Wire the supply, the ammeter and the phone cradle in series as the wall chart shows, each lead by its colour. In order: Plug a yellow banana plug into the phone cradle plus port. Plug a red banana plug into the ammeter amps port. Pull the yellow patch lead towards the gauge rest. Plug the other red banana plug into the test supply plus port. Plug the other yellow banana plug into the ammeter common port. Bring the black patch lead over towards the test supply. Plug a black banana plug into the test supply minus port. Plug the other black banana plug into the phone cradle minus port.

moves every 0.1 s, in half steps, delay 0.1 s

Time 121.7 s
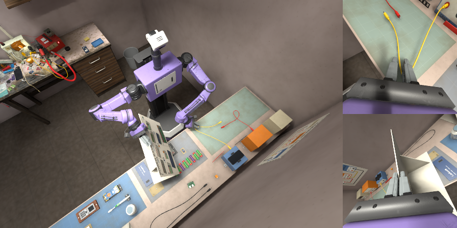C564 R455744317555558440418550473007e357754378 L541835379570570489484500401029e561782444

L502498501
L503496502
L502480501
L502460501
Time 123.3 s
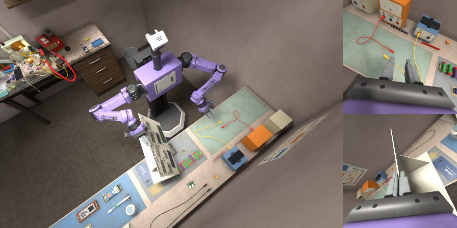C564 R455744317555558440418550473007e357754379 L565800387560568458443500418030e584771476

L558458524499534497500
L543468519498524499500
L527480510498516499500
hold
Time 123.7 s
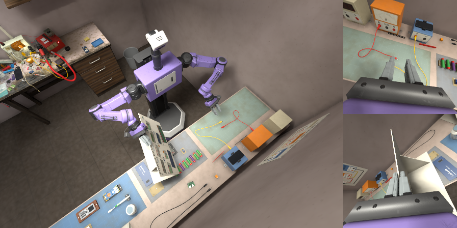C564 R455744318555558440418550473007e357754379 L576792391550567445426500432030e587770494

hold
L499500502500500500500
hold
L499500502
B504500500
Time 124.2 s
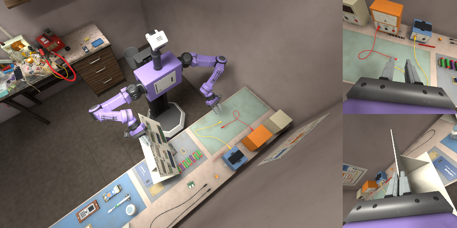C564 R455744318555558440418550473007e357754378 L577792392549567444425500434030e587769497

B517500500
B532500500
B540500501
B536500502
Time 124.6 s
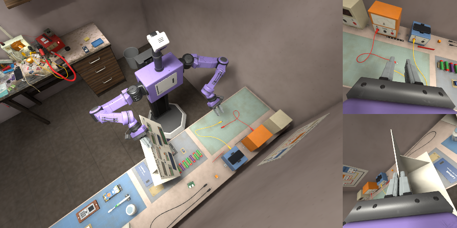C564 R457743314555557439418550473007e360754374 L579791388549566444425500434030e591769491

B522500502
L494494508
hold
hold
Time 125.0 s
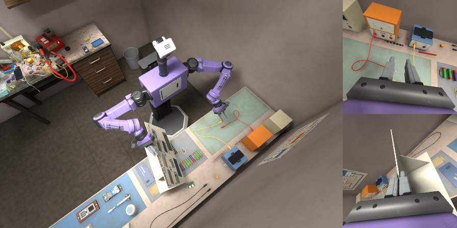C564 R466745303555558440418550473007e367754365 L588793378549567445425500434030e596769484

hold
hold
hold
hold
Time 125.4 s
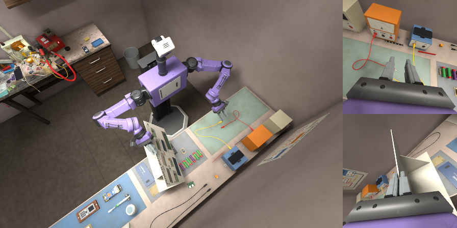C564 R465745304555558440418550473007e367754366 L587792379549567444425500434030e596769484

hold
hold
hold
L504504501500508500504
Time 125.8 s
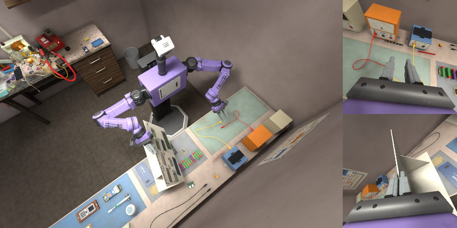C564 R464744305555558440418550473007e367754366 L586792379549567444425500434030e596769484

L508506503500516500500
L513508506500530500500
L518512509498538499500
L521514509497544501500
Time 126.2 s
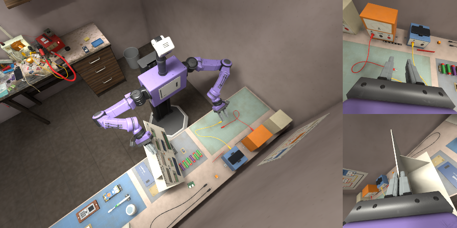C564 R464744305555558440418550473007e367754366 L587793379544567440419500441034e596770487

L522516510497546501500
L519516510497548501500
L519514510497548501500
L521516512497550501500
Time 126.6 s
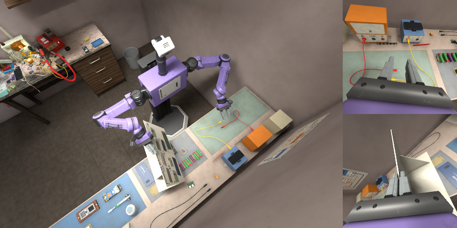C564 R464744305555558440418550473007e367754366 L591795381527566430407500464034e594768500

L521514512497548501500
L523514513497548501500
L520514513497548501500
L522514514497548501500
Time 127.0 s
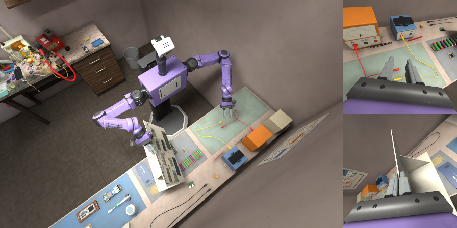C564 R464744305555558440418550473007e367754366 L594798383507566425401500490034e592765507

L520514513497548501500
L522516514497548501500
L519516515497550501500
L519516515497550501500
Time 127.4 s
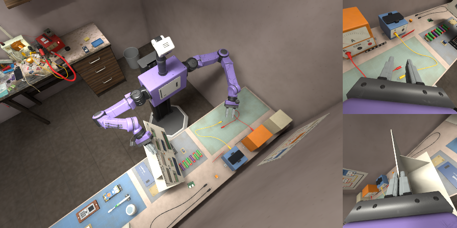C564 R464744305555558440418550473007e367754366 L598800385487565425401499516034e591764509

L518514517497550501500e507522476
L519514518498550499500
L519516518498550499500
L519518518498548499500
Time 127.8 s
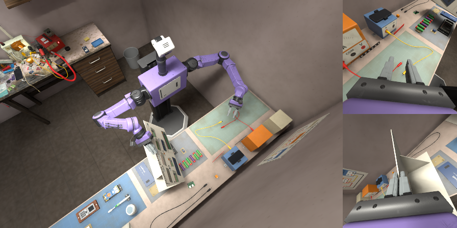C564 R464744305555558440418550473007e367754366 L601803388467564431409499542034e592766506

L518526517497546501500
L511548509497540501500
L502570501497532501500
L493588493500520500500
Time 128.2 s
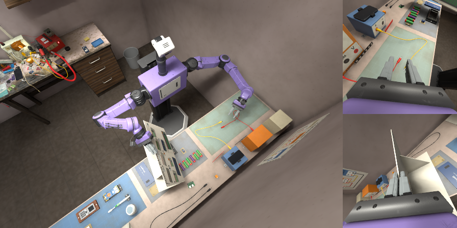C564 R464744305555558440418550473007e367754366 L603808390451563440422500563034e594770500

L489590488
L489580488
L489566491
L493542493
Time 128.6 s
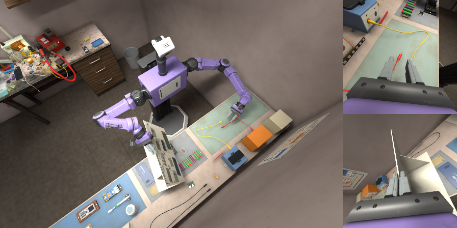C564 R464744305555558440418550473007e367754366 L602822388447563443427500568034e594775494

L495522497
L498508499
hold
hold
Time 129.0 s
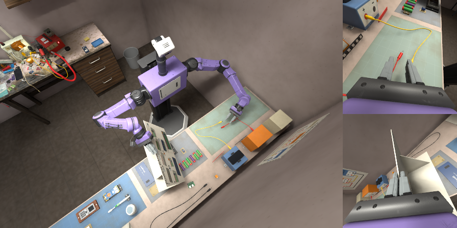C564 R464744305555558440418550473007e367754366 L601826387447563443427500568034e594777493

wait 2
L489508491
L478518478
L465530465500502500500
L462536460e493530471
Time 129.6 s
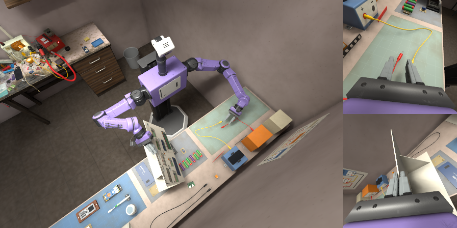C564 R464744305555558440418550473007e367754366 L599828385447563443426500568034e594777492

L464538464
L471538471
L481536482
L486532488
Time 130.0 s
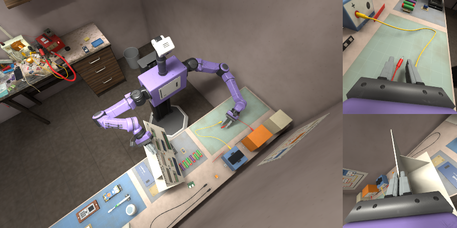C564 R464744305555558440418550473007e366754366 L594834380447563444427500568034e593782488

hold
hold
hold
hold
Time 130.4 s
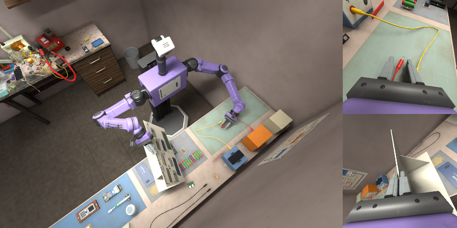C564 R464744305555558440418550473007e366754366 L593837379447563444427500568034e592784486

L500500500500500500466
hold
hold
hold
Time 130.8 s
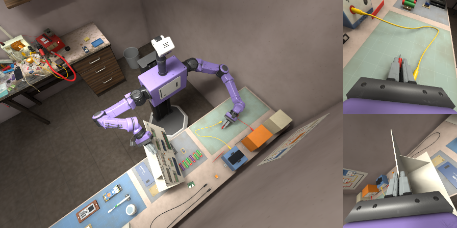C564 R464744305555558440418550473007e366754366 L593837379447563444427500568010e592784486

hold
hold
L500478500
L500456500
L500430500
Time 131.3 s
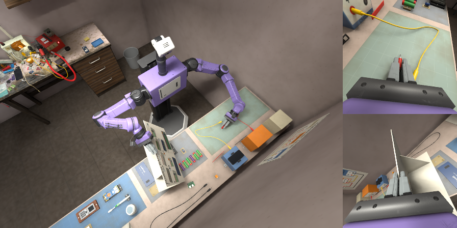C564 R464744305555558440418550473007e366754366 L593836378447563444427500568010e592784486

L502418504
L513412506500492500500
L531414511500484500500
L554438519500470500500
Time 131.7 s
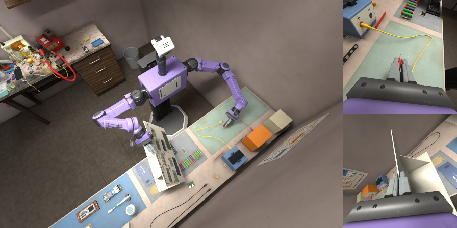C564 R464744305555558440418550473007e366754366 L594823379448564443426500567010e594779488

L573464527499462502500
L586488530499454502500
L592498532498452499500
L593500533498450499500
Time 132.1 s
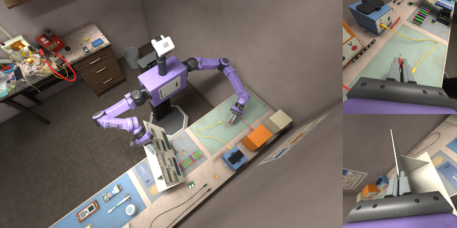C564 R464744305555558440418550473007e366754366 L605817383461563433413499550010e594774495

L593500533500450500500
L594500536500450500500
L594500536500450500500
L593500537501450498500
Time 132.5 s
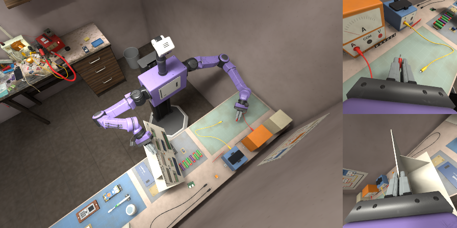C564 R464744305555558440418550473007e366754366 L620817388481563425403500525010e593771503

L593500537500450500500
L593500537500450500500
L594500538500450500500
L594500538500450500500
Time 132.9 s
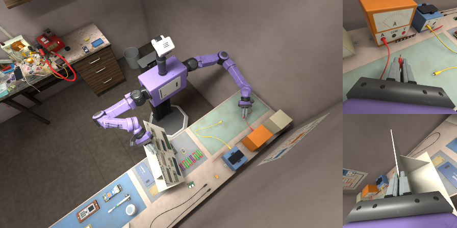C564 R464744305555558440418550473007e366754366 L635817394502563423400499497010e592768507

L593500540501450498500
L595498541499450497500e497500508
L593500540499452497500
L592500542500450500500
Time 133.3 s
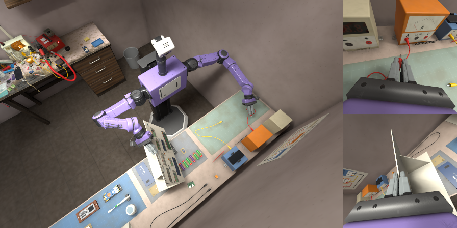C564 R464744305555558440418550473007e366754366 L650817400523563426404500470010e591766509

L593502537500452500500
L591512522500456500500
L587528502500464500500
L573540481500476500500
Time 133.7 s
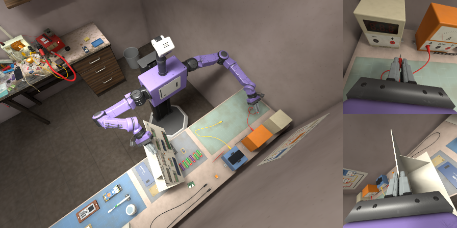C564 R464744305555558440418550473007e367754366 L664818406541563434415500447010e591768508

L556546465
L541544460
L530538462
L518526473
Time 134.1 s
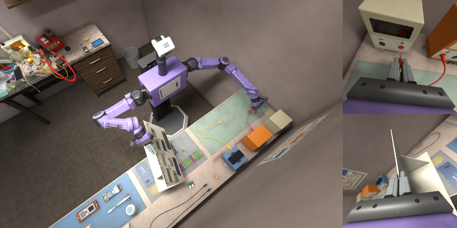C564 R464744305555558440418550473007e367754366 L674825401546563438419500441010e594773498

hold
L503504495
hold
hold
hold
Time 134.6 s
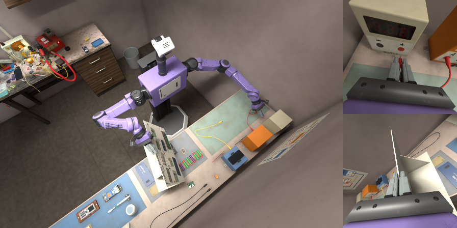C564 R464744305555558440418550473007e367754366 L675828398546563438419500441010e594776492

hold
L508498491
L515496484
L517496478
L514498478
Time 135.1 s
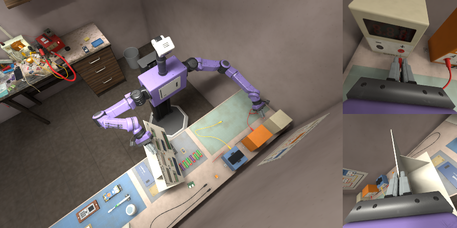C564 R464744305555558440418550473007e367754366 L677827397546563437419500441010e594776491

L513500480
L513500484
L509500489
hold
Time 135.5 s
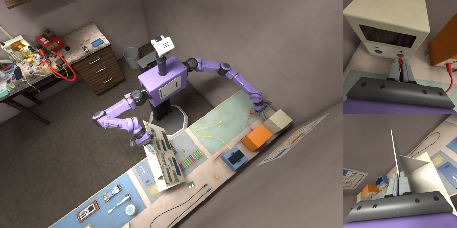C564 R464744305555558440418550473007e367754366 L679827394546564438419500441010e594777486

hold
hold
hold
L506500492
L511500483
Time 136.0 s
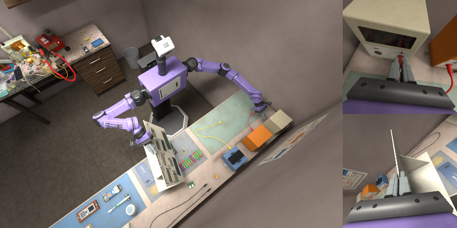C564 R464744305555558440418550473007e367754366 L679827393546564438419500441010e594777484

L514502478
L515502477
hold
L510502485
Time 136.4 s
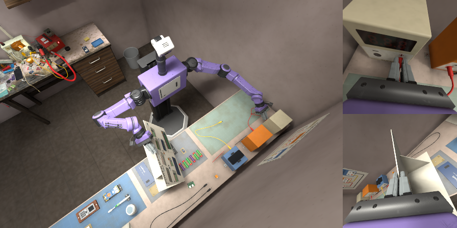C564 R464744305555558440418550473007e367754366 L680827392545564438419500441011e594777481

L510504485
L511506483
R503502495
hold
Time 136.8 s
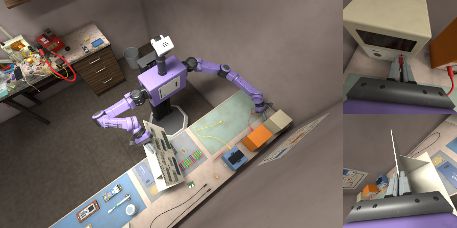C564 R464744306555557440418550473007e367754366 L680827392545565438419500441010e594778480

R506502494 L507506486
L504504491
L502502494
L498502499
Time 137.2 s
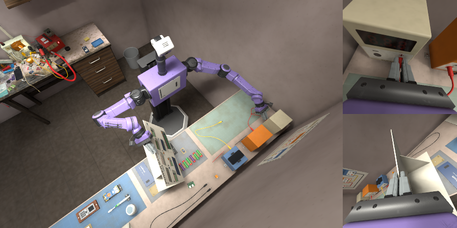C564 R464744305555558440418550473007e366754366 L680827392545565438419500441010e594777480

R504500498 L498500499
hold
L498500496498500499500
hold
